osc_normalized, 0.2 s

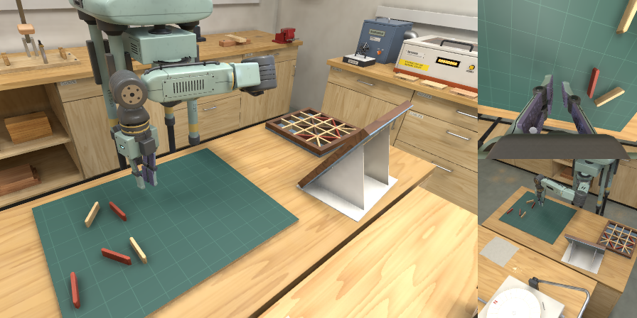R 534 -251 80, 0 1 -100, 25 -97 -1, 15. Base. Camera 1146 -441 548, -65 53 -55, 61 79 4

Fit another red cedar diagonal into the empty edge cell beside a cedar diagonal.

[0.018, -0.270, -0.010, -0.003, 0.012, -0.056, 0.74, 0.000, 0.000, 0.000]
